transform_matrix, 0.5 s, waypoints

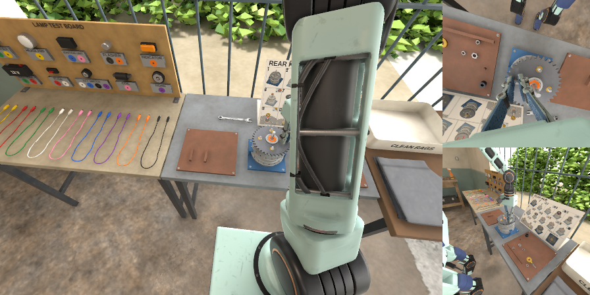R 462 -55 134, 0 1 -100, -50 86 1, 12. Base. Camera -9 143 710, 57 6 -82, 11 -99 0
matrix: -0.865 -0.502 -0.002 0.462 -0.502 0.865 0.012 -0.055 -0.004 0.012 -1.000 0.134; gripper: 0.012
base: 0.000 0.000 0.000

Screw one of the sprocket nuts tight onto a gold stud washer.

matrix: -0.862 -0.507 -0.004 0.463 -0.507 0.862 0.012 -0.055 -0.003 0.012 -1.000 0.133; gripper: 0.027
base: 0.000 0.000 0.001
